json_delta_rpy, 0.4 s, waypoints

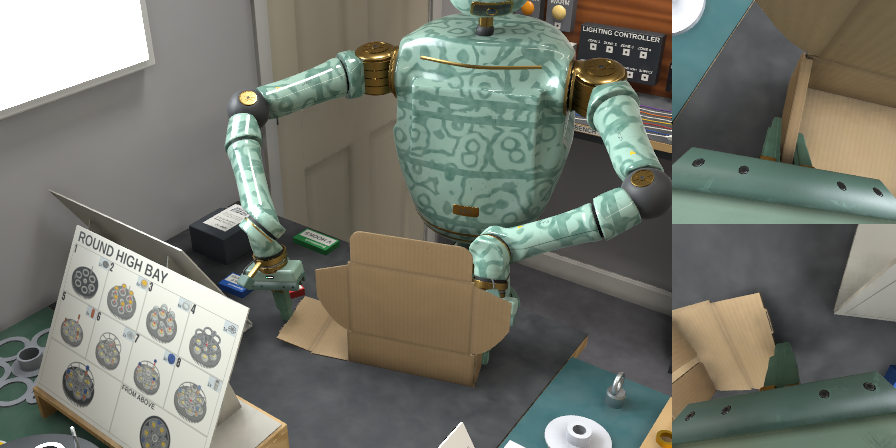R 481 -299 22, -1 18 -98, 2 -98 -18, 0. L 487 113 21, 42 1 -91, 2 -100 -1, 9. Base. Camera 1659 317 1000, -80 -33 -50, -37 93 -4

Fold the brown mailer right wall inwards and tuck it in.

{"right": {"position": {"x": 0.1, "y": 34.6, "z": 59.4}, "rotation": {"roll": 21.0, "pitch": 0.5, "yaw": 0.1}}, "left": {"position": {"x": 0.4, "y": 0.0, "z": -9.9}, "rotation": {"roll": -0.5, "pitch": -0.1, "yaw": -0.1}, "grip": 0.06}, "base": {"forward": 0.2, "left": 0.1, "turn_left": 0.0}}
